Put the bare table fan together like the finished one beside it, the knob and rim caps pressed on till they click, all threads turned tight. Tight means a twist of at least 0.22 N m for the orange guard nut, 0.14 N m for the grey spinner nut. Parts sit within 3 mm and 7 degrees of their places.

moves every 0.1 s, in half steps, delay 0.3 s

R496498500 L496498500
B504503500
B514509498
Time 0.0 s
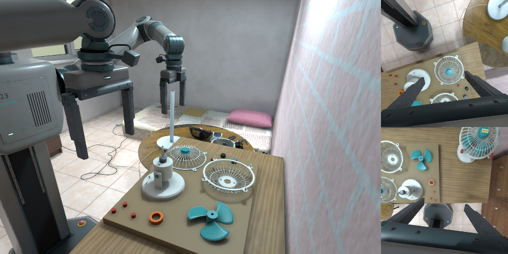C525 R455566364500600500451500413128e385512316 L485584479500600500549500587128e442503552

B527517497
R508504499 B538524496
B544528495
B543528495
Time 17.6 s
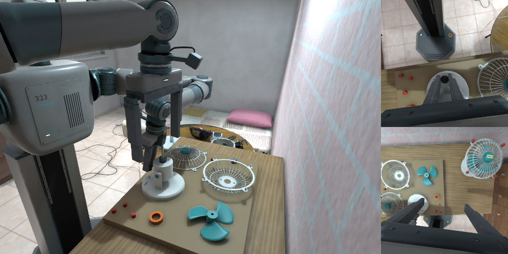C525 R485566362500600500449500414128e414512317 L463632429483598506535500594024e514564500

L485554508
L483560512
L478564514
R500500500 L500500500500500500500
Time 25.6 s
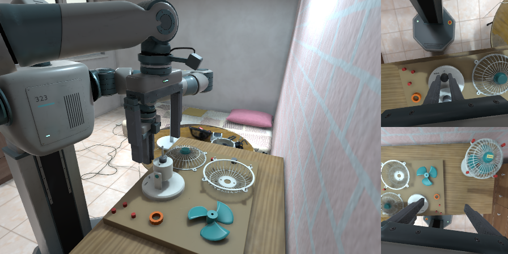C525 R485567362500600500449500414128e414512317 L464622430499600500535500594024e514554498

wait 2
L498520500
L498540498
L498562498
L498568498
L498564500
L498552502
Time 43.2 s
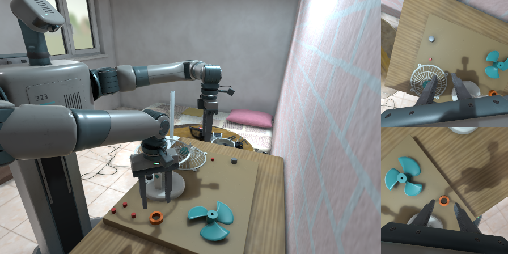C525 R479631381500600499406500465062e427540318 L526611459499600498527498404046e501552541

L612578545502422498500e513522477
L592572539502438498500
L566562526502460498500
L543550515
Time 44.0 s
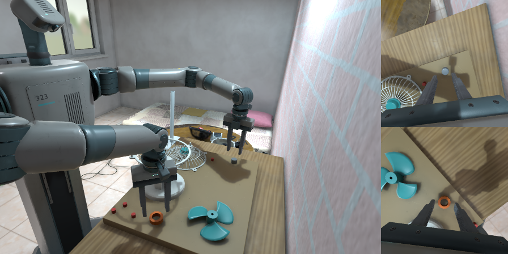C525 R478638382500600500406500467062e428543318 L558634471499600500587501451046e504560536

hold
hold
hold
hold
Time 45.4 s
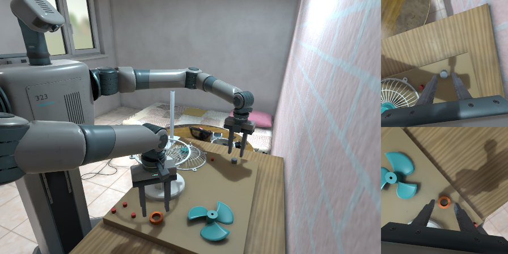C525 R478638382500600500406500467062e428543318 L559636471500600500587500451046e504560536

R498528500
R496518500
hold
hold
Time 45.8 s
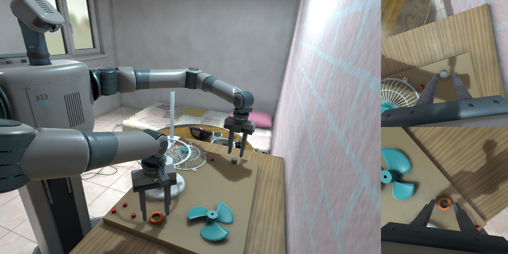C525 R478644382500600500406500467062e429547319 L559636471500600500587500451046e504560536

hold
R498498500502500500460
R498498500502500500460
R498498500500500500460
R498498500500500500490
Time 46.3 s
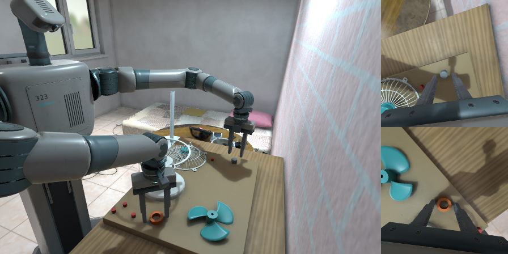C525 R478645382500600500406500467062e429548319 L559636471500600500587500451046e504560536

R498496500500500500490
R498484500500500500490
R498464498
R497436494500490500500
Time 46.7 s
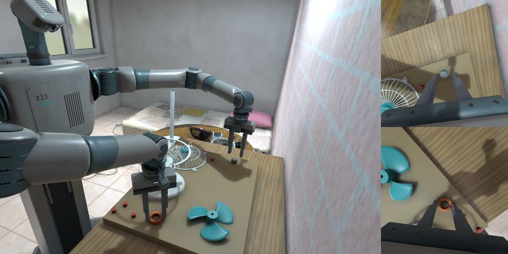C525 R478645382500600500406500467044e429548319 L559636471500600500587500451046e504560536

R495410489500476500500
R496386481500452500500e477438487
R497368475500428500500e472432485
R497364473500408500500e468430484
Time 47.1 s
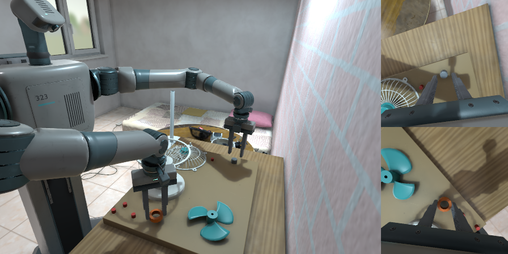C525 R478639382500600500406500465044e428543317 L559636471500600500587500451046e504560536

R495364477500398500500
R496372496500392500500
R497382524500390500500
R498400556500388500500
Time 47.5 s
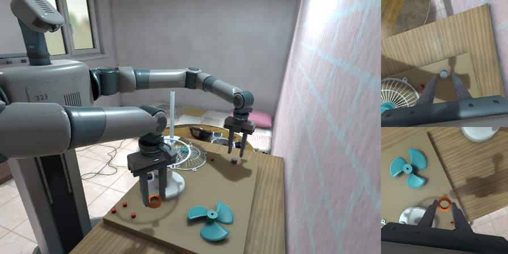C525 R478619378500600500428500431044e422532315 L559636471500600500587500451046e504560536

R498420584500388500500
R500440605498388500500e552486570
R499456617498388500500e559492581
R500470625500390500500e562496590
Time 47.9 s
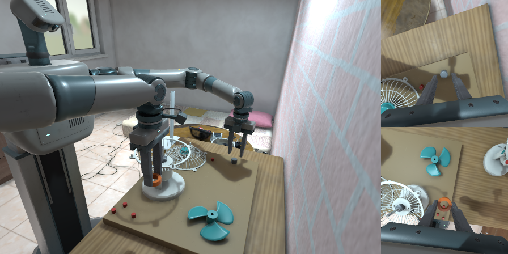C525 R478600382500600501481501402044e423526318 L559636471500600500587500451046e504560536

R499478631500394500500
R500484625502406500500
R499490615500422500500
R499498595502444498500
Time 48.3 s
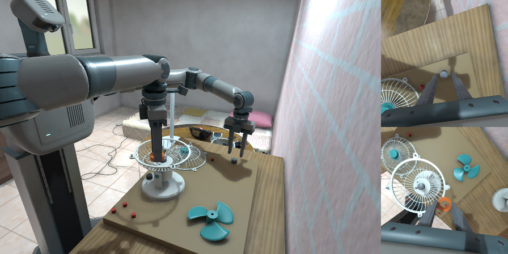C525 R478593401500600500542500409044e433524332 L559636471500600500587500451046e504560536

R498508572500464498500
R497514546502480498500
R495516526
R497512510
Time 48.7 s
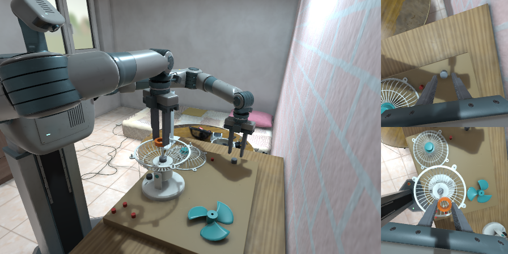C525 R479592419500600500575500434044e440526345 L559636471500600500587500451046e504560536

R498508504
R498504500500500500500
hold
hold
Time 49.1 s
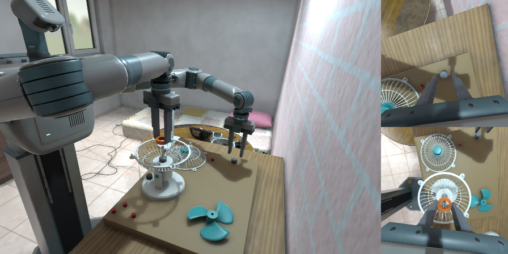C525 R479595424500600500579500439044e442528347 L559636471500600500587500451046e504560536

R496498500
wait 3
R496516500
R496536500
R496556500
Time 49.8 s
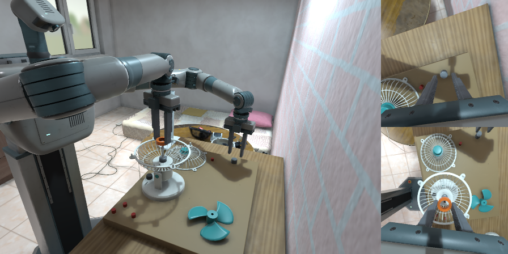C525 R479595424500600500579500439044e442528347 L559636471500600500587500451046e504560536

R498564498e508534499
R498560498e508532501
R498550500
R496536500
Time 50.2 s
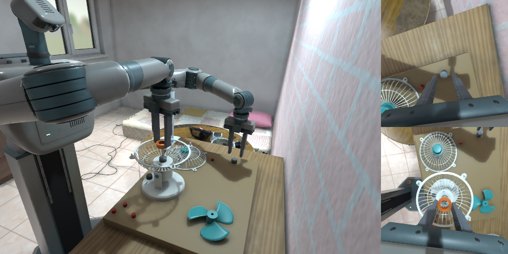C525 R479601424500600500579500439044e443532347 L559636471500600500587500451046e504560536

R496526500
R496520498
R496516498
R496514500
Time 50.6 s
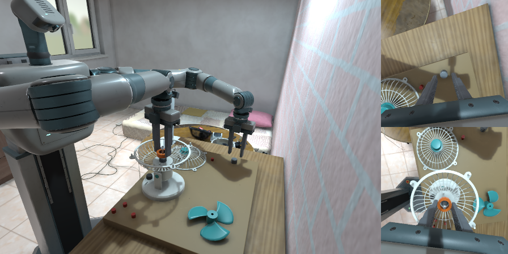C525 R479609424500600500579500439044e444536346 L559636471500600500587500451046e504560536

R498512500500504500500
R498508500500520500500
R498504500500542500500
R496502500500580500500
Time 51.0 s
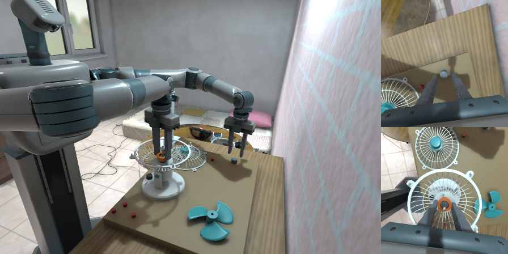C525 R479612424500600500579500439044e444537346 L559636471500600500587500451046e504560536

R496502500500612500500
R496502500500636500500
R496502500500646500500e497474508
R496502500500650500500
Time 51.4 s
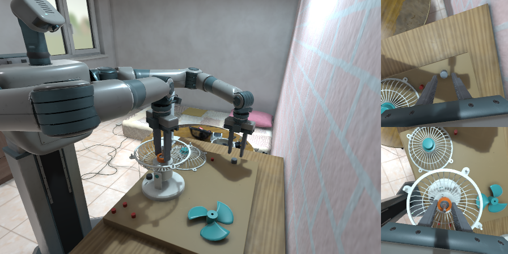C525 R479613424500600500560500420044e444536347 L559636471500600500587500451046e504560536

R496502500500654500500
R496502500500656500500
R496502500500658500500e496468514
R496502500500658500500
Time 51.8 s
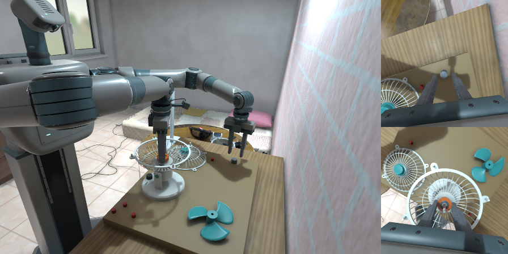C525 R479613424500600500484500401044e443532348 L559636471500600500587500451046e504560536

R496502498500658500500
R496502498500658500500e494462517
R496502498500658500500
R496502498500658500500
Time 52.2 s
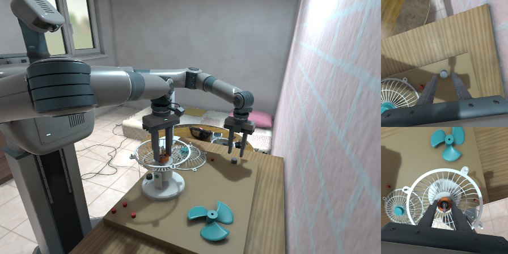C525 R479613424500600500414500449044e442526349 L559636471500600500587500451046e504560536

R496502498500658500500e491458523
R496502498500658500500
R496502498500658500500
R496502498500658500500e490452535
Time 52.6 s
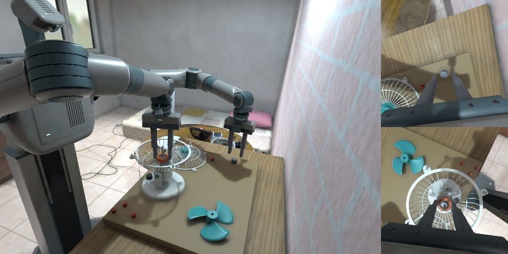C525 R479613424500600500406500533044e441519352 L559636471500600500587500451046e504560536

R496502498500658500500
R496502500500658500500
R496502500500658500500e484448549
R496502500500658500500
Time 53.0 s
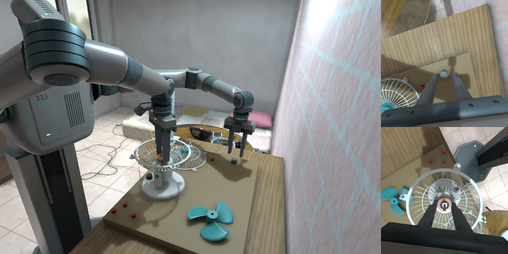C525 R479613424500600500465500594044e439511357 L559636471500600500587500451046e504560536

R496502500500658500500
R496502500500658500500
R496502500500656500500
R496502500500650500500
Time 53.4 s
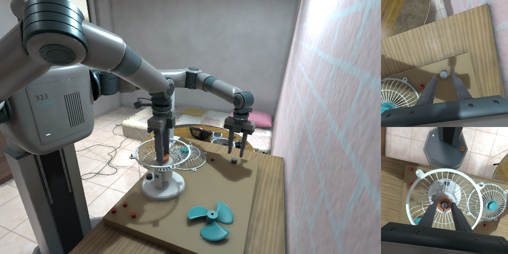C525 R479613424500600500550500587044e436502365 L559636471500600500587500451046e504560536

R496500500500642500500
R496500500500632500500e488476549
R496500500500618500500e497492524
R496500500500592500500
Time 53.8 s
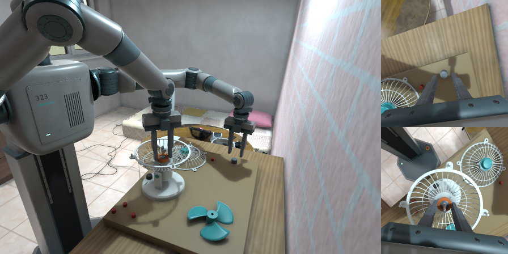C525 R479613424500600500598500519044e432493375 L559636471500600500587500451046e504560536

R496500500500558500500e504504504
hold
hold
hold
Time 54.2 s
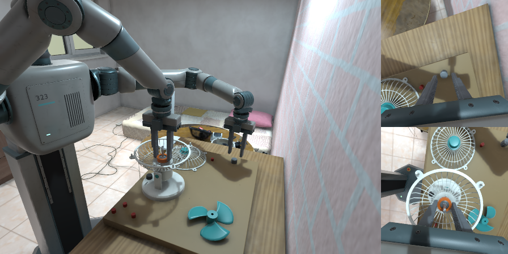C525 R479614424500600500591500458044e430491379 L559636471500600500587500451046e504560536

hold
R496500500500480500512
R496500500500454500500
R498500500500414500500
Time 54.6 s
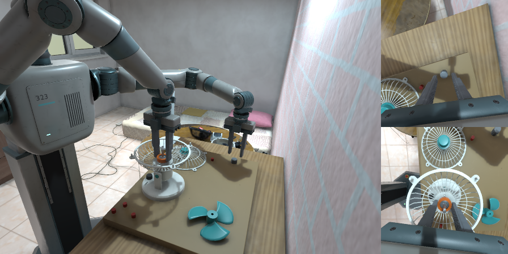C525 R479614424500600500587500451044e431491379 L559636471500600500587500451046e504560536

R498498498500380500500
R498498498500356500500
R498498498500346500500
R498498500500344500500
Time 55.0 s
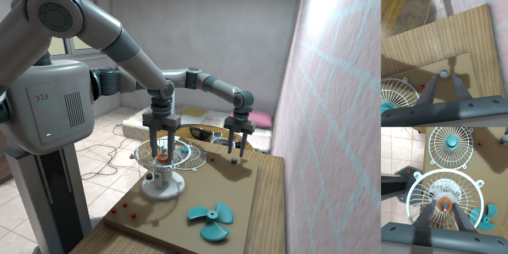C525 R479614424500600500598500478056e433495373 L559636471500600500587500451046e504560536

R498498500500344498500
R498498500500342498500
R496498500500342500500
R498498498500342500500
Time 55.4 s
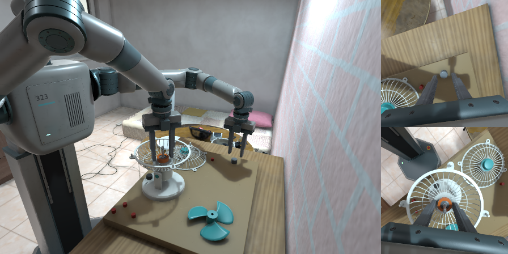C525 R479614424500600500581500559056e436504363 L559636471500600500587500451046e504560536

R498498500500342500500
R498498500500342500500e516556470
R498498500500342500500
R496498500500342500500
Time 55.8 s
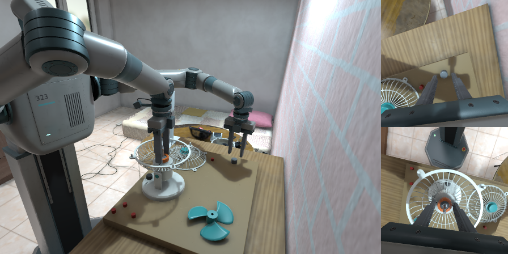C525 R479614424500600500505500600056e439514356 L559636471500600500587500451046e504560536

R496500500500342500500e511550477
R496498498502342500500
R498498498500342500500
R498498500500344500500e510544487
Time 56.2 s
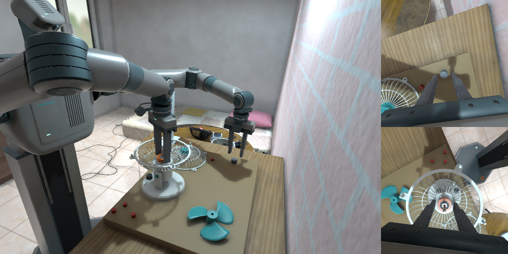C525 R479614424500600500426500567056e441522351 L559636471500600500587500451046e504560536

R498498500500346500500
R498498500500348500500
R496498500500348500500e507534493
R496498500500350500500
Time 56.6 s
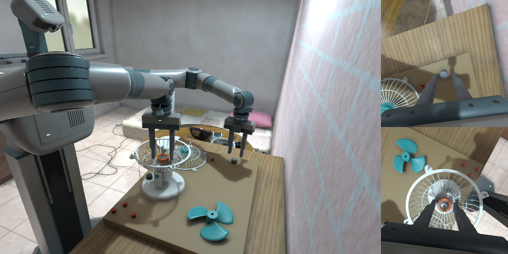C525 R479614424500600500401500486056e443528349 L559636471500600500587500451046e504560536

R496498500500350500500
R496500500500350500500
R498498498500348500500
R498500498500348500500e504526498
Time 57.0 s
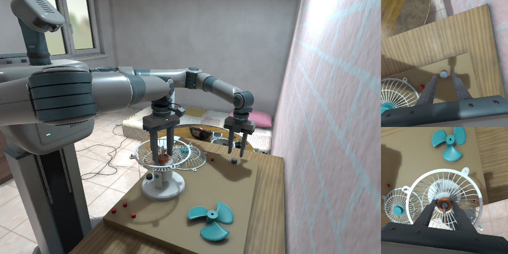C525 R479614424500600500445500417056e443534347 L559636471500600500587500451046e504560536

R498498500500348498500
R496498500500358498500
R496498500500376500500
R496496500500408500500
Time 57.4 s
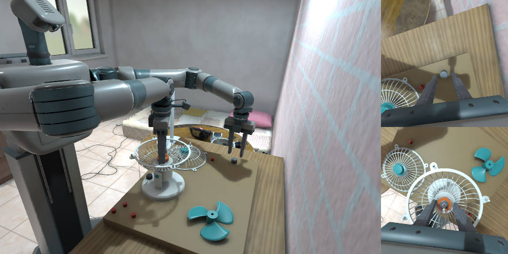C525 R479614424500600500526500403056e444538346 L559636471500600500587500451046e504560536

R498498500500444500500
hold
hold
hold
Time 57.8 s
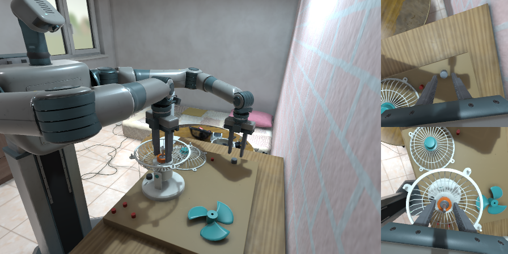C525 R479613424500600500580500440056e444541346 L559636471500600500587500451046e504560536

hold
R496498500500520500460
R496498500500544500460
R496498500500584500460
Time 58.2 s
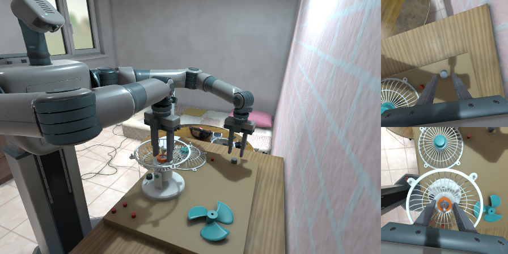C525 R479613424500600500584500445056e444541346 L559636471500600500587500451046e504560536

R498498500500616500490e499482506
R498498500500640500490
R498498500500650500490
R498498498500654500500
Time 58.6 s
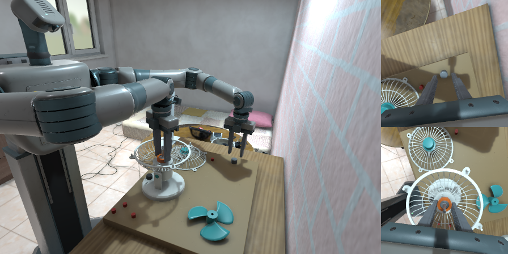C525 R479614424500600500558500418044e444540346 L559636471500600500587500451046e504560536

R498498498500654500500e497472508
R498498498500656500500
R498498498500656500500
R498498498500656500500
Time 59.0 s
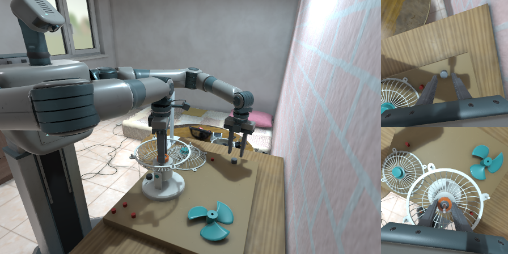C525 R479614424500600500478500403044e444535347 L559636471500600500587500451046e504560536

R498498498500656500500e496468514
R496498498500656500500
R496498496500656500500
R496498496500656500500
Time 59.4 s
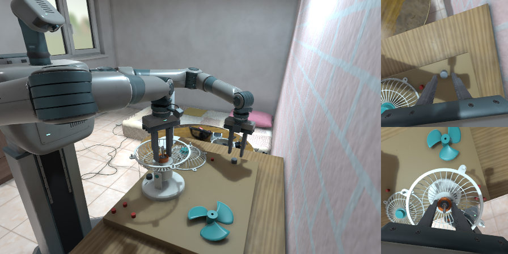C525 R479614424500600500411500454044e443530348 L559636471500600500587500451046e504560536

R496498496500656502500e494460519
R496498496500654502500
R496498498500654502500
R494498497500656502500
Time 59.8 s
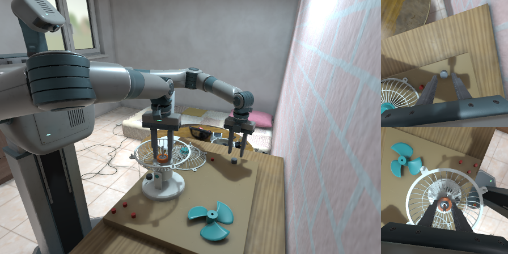C525 R479614424500600500408500539044e442524350 L559636471500600500587500451046e504560536

R494498497500656502500
R494498497500656502500e488452531
R494498497502656500500
R494498497502656500500
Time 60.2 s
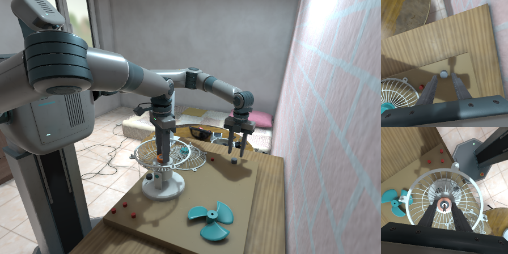C525 R479614424501600500470500595044e440516354 L559636471500600500587500451046e504560536

R494498499502656500500
R494498499502654500500
R494498499500654500500
R494498499500656500500
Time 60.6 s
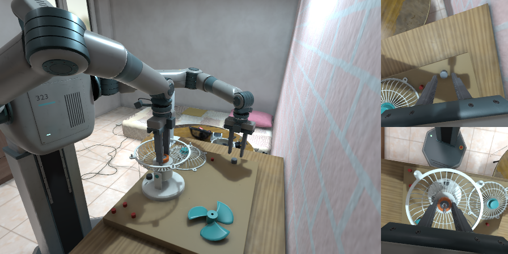C525 R479614424500600500554500584044e438508360 L559636471500600500587500451046e504560536

R496498500500652500500
R496498500500636500500
R496498500500612500500
R496498500500574500500
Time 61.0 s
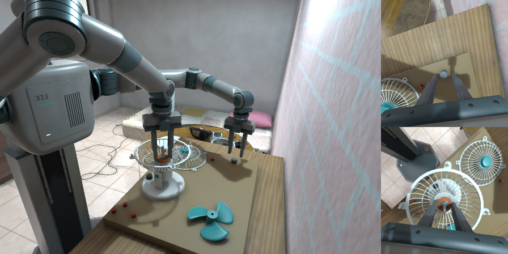C525 R479614424500600500599500514044e435499368 L559636471500600500587500451046e504560536

R496496500500540500500
hold
hold
hold
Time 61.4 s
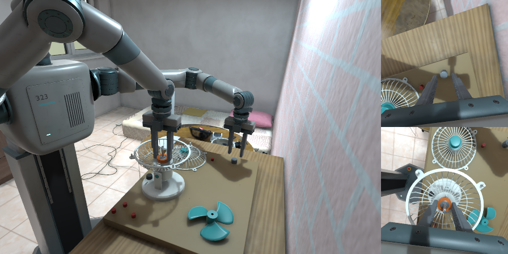C525 R479614424500600500594500465044e432494374 L559636471500600500587500451046e504560536

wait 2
R496496500500480500512
R496496500500456500500
R496498500500418500500
R498500498500384500500
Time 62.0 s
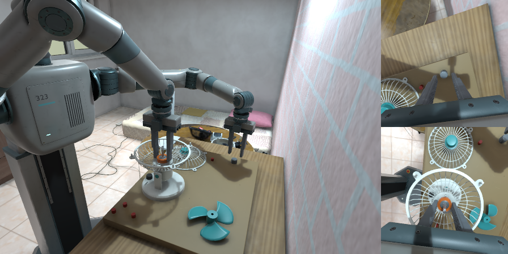C525 R479614424500600500594500465056e432494374 L559636471500600500587500451046e504560536

R498500500500360500500
R500498498500350498500
R498498500500346498500
R498498500500346498500
